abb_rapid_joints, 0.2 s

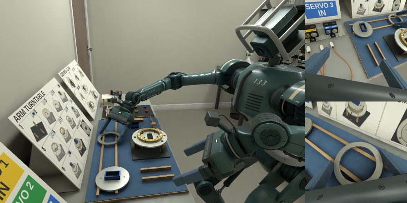R joints 78 28 -86 65 -87 34 -15, 690 -83 36, 54 55 -63, 71 -71 -1, 103. L joints 77 86 -69 119 -90 48 4, 489 309 170, 66 -39 -64, -51 -86 0, 110. Torso joints 287. Base. Camera 650 693 495, -17 -92 -36, -98 17 3
T_ROB_R: MoveAbsJ [77.6,28.4,-85.7,64.8,-87.0,34.2,-15.1], vmax, fine, tool0;
T_ROB_R: g_MoveTo 103.1;
T_ROB_L: MoveAbsJ [77.5,85.5,-68.7,118.8,-89.6,48.4,3.6], vmax, fine, tool0;
T_ROB_L: g_MoveTo 110.0;
Set_torso [286.8];
Set_base [0.0,0.0,0.0];

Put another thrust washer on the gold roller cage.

T_ROB_R: MoveAbsJ [78.8,28.8,-85.6,65.7,-87.1,35.2,-14.1], vmax, fine, tool0;
T_ROB_R: g_MoveTo 93.3;
T_ROB_L: MoveAbsJ [77.5,85.6,-68.6,118.9,-89.6,48.3,3.6], vmax, fine, tool0;
Set_base [0.1,0.1,0.0];
